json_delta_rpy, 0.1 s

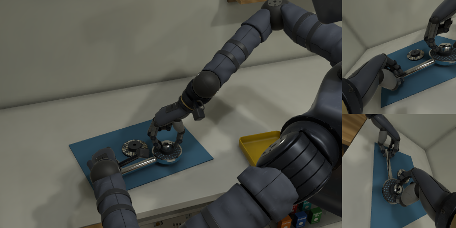R 507 18 59, 0 -1 -100, 83 55 -1, 36, tips 15 21 124, 24 72 125, 7 72 126, -10 40 65, -22 40 58. L 568 169 26, 8 -42 -91, -87 41 -26, 12, tips 15 -32 124, 21 -59 125, 4 -60 124, -12 -61 121, -28 -56 109. Base. Camera -128 863 926, 48 -65 -58, -80 -60 0

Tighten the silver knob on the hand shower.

{"right": {"position": {"x": -0.7, "y": 0.2, "z": -0.4}, "rotation": {"roll": 0.0, "pitch": -0.4, "yaw": 6.9}}, "left": {"grip": 0.00}}
